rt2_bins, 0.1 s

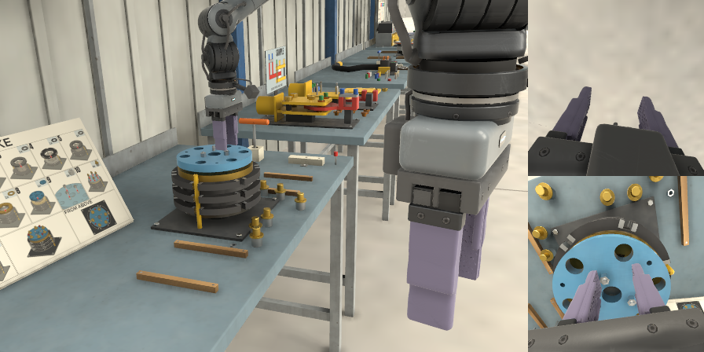R 47 -609 206, 0 0 -100, 98 22 0, 42. L 600 129 332, 0 0 -100, -100 -9 0, 64. Base. Camera 927 234 523, -73 -60 -32, -63 78 -3

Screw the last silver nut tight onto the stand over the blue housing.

0 130 130 128 128 128 144 141 128 128 128 128 128 128 81 128 128 128
